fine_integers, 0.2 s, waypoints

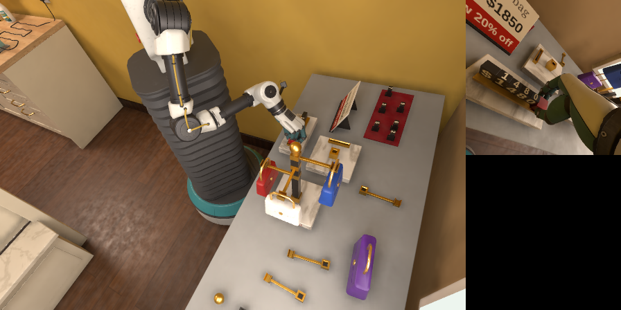R 280 -412 64, -11 -8 -99, 60 -80 0, 22, tips 15 27 125, 24 63 126, 6 64 125, -10 43 56, -22 42 51. Base. Camera -46 -1030 930, 8 61 -79, 91 -36 -19
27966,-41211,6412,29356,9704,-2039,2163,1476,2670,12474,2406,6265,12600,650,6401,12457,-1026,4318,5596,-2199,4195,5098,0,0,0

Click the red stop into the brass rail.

27950,-41178,6977,29355,9710,-2062,663,1475,3423,12275,2305,5675,12401,622,6091,12315,-1036,4340,5557,-2133,4114,5161,-14,11,-1
